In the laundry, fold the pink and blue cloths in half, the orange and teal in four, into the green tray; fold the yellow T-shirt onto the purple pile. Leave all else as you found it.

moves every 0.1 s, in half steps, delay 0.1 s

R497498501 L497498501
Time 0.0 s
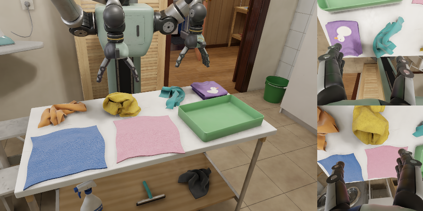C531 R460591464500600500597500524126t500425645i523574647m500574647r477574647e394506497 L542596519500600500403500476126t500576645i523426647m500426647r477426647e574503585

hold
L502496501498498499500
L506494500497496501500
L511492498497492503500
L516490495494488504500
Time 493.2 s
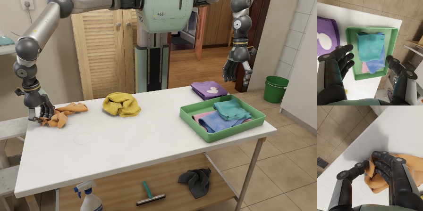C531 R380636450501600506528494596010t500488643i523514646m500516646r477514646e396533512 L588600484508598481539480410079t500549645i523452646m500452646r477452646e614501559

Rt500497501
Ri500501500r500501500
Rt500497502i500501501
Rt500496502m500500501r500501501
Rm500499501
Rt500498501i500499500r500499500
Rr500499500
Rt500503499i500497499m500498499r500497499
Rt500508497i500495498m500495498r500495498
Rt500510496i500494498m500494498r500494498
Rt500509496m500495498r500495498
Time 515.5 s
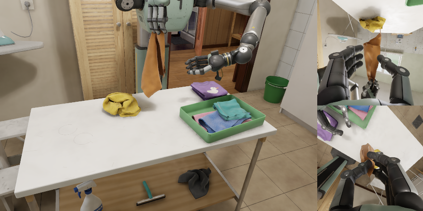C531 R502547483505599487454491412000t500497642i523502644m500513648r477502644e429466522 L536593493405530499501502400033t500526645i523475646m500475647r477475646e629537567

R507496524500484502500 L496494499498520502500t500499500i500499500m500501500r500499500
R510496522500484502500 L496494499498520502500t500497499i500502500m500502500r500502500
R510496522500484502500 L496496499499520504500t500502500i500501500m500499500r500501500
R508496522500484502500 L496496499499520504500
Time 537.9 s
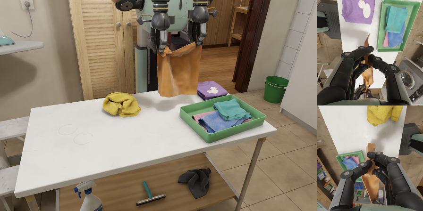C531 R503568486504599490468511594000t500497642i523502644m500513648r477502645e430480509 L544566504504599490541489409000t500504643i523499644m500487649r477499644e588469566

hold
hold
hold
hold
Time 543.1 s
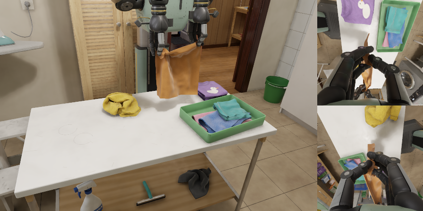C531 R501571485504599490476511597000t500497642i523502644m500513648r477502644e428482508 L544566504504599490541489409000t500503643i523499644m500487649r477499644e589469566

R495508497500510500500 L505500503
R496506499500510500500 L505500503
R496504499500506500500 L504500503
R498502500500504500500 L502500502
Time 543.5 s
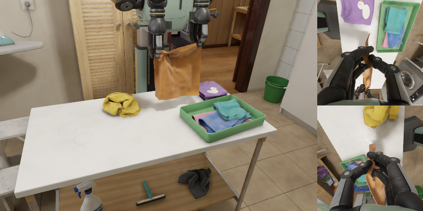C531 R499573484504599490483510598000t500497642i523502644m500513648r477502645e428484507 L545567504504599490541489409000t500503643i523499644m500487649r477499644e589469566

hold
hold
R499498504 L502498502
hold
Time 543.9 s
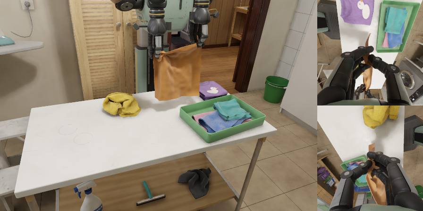C531 R499573483504599490484510598000t500497642i523502644m500513648r477502645e427484507 L545567504504599490541489409000t500503643i523499644m500487649r477499644e589469566

hold
R502498502
hold
hold
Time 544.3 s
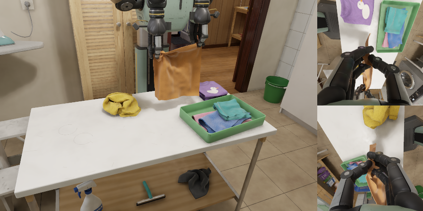C531 R499573483504599490484510598000t500497642i523502644m500513648r477502645e427484507 L545567504504599490541489409000t500503643i523499644m500487649r477499644e589469566

hold
hold
hold
hold
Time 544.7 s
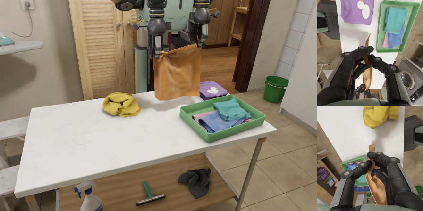C531 R499573483504599490484510598000t500497642i523502644m500513648r477502645e427484507 L545567504504599490541489409000t500503643i523499644m500487649r477499644e589469566

hold
hold
hold
hold
hold
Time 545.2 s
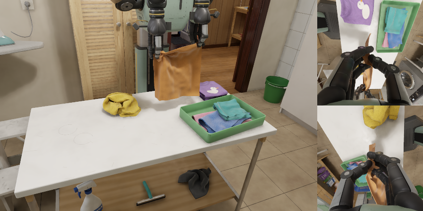C531 R499573483504599490484510598000t500497642i523502644m500513648r477502645e427484507 L545567504504599490541489409000t500503643i523499644m500487649r477499644e589469566

hold
hold
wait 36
R502500502500496500500 L502500502
R502500502500488500500
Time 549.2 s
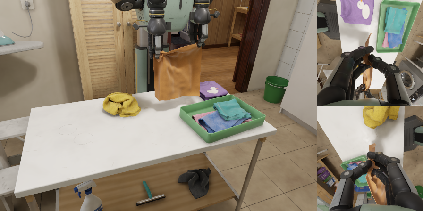C531 R499573483504599490484510598000t500497642i523502644m500513648r477502645e427484507 L545567504504599490541489409000t500503643i523499644m500487649r477499644e589469566

R500502500498480502500 L502500500
R500504498498476502500e506496501 L502502498
R500504498500474502500
R500502498499474504500 L502502500
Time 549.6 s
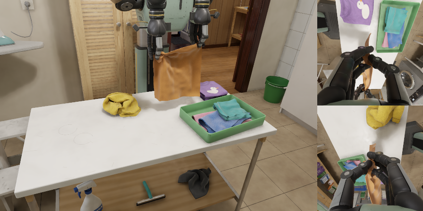C531 R499574483504599490471511595000t500497642i523502644m500513648r477502645e427484507 L545567503504599490541489409000t500503643i523499644m500487649r477499644e589470566

R500504500497474504500 L502502498
R500504500498474502500 L504502499e496500499
R500504498500474502500 L504500501
R500502498500472502500 L502500500
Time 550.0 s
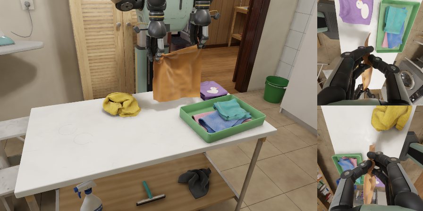C531 R499576482504599490453511587000t500497642i523502644m500513648r477502644e427484507 L546568502504599490541489409000t500503643i523499644m500487649r477499644e589470565

R502502498498472502500 L502502498
R502504498497474504500
R500504500499474504500 L502502500
R500504500500474502500 L502502500
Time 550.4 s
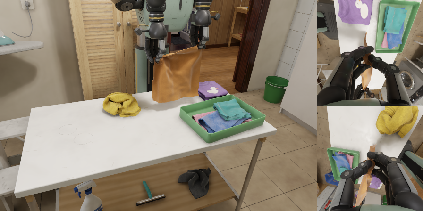C531 R499577481504599490435510576000t500497642i523502644m500513648r477502644e428484507 L546569502504599490541489409000t500503643i523499644m500487649r477499644e588470565

R500504498500474502500 L502502500
R500504498497474504500e508494500 L502500498
R500502500497474504500 L502500498
R500502500500474502500 L504502501
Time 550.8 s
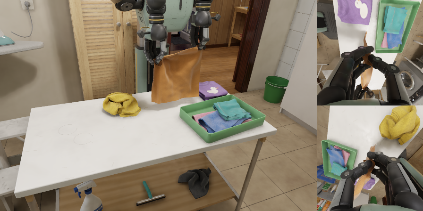C531 R499578480504599490421509561000t500497642i523502644m500513648r477502644e429484507 L546569501504599490541489409000t500503643i523499644m500487649r477499644e588470565

R500502500500480502500
R500502500500486502500 L502500500
R502500500500492500500
R502498502
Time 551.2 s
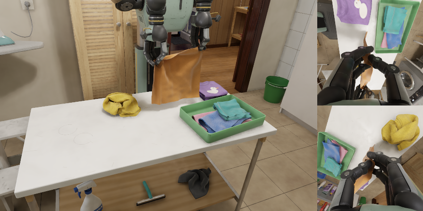C531 R499579479504599490412508548000t500497642i523502644m500513648r477502644e429484507 L547570500504599490541489409000t500503643i523499644m500487649r477499644e588471564

hold
hold
hold
hold
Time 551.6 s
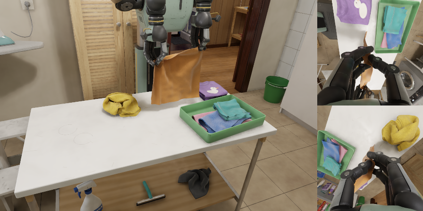C531 R499579479504599490412508547000t500497642i523502644m500513648r477502644e429484507 L547570500504599490541489409000t500503643i523499644m500487649r477499644e588471564

hold
R504498503
hold
hold
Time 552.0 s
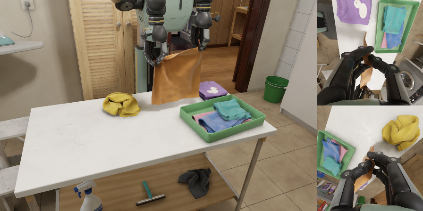C531 R499579479504599490412508547000t500497642i523502644m500513648r477502644e429484507 L547570500504599490541489409000t500503643i523499644m500487649r477499644e588471564

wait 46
Rt500507497
hold
Rm500488496
Ri500499500r500499499
hold
hold
Rt500507496
hold
hold
R505502495 L506502493
R511508486 L511506484
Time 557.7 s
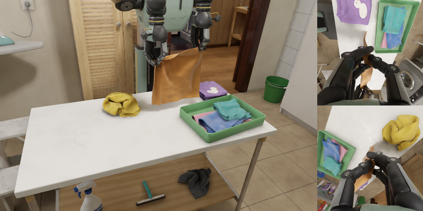C531 R499579479504599490412508547000t500497643i523501644m500513648r477501644e429484507 L547570500504599490541489409000t500503643i523499644m500487649r477499644e588471564

R514520482 L513516484
R511530486e513532476 L511526488
R505536497 L505534495
R499540506 L499536506
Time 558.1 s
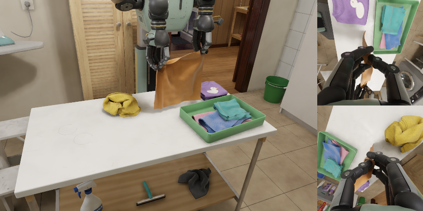C531 R501583475504599491412508547000t500497643i523501644m500513648r477501644e432487503 L549574496504599490540490409000t500503643i523499644m500487649r477499644e588473562

R495536515500502500500 L494534517502500500500
R491528523502504500500 L493528525504500503500
R489524532504504501500 L489526532504500503500
R486524536505506503500 L486524540504500503500
